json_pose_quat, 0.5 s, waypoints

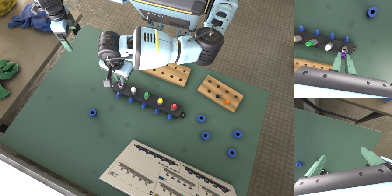R 421 -335 991, 0 0 -100, -93 -37 0, 110. L 528 -66 961, 0 1 -100, -10 -100 -1, 13. Base. Camera 819 156 1628, -34 -13 -93, -32 95 -1
{"right": {"position": [0.421, -0.335, 0.991], "rotation": [0.001, -0.826, 0.563, 0.000], "gripper": 0.110}, "left": {"position": [0.528, -0.066, 0.961], "rotation": [0.005, -0.999, 0.049, 0.001], "gripper": 0.013}, "base": [0.000, 0.000, 0.000]}

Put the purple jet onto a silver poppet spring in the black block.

{"right": {"position": [0.420, -0.335, 0.991]}, "left": {"position": [0.532, -0.071, 0.944], "rotation": [0.001, -0.999, 0.049, 0.000], "gripper": 0.009}}
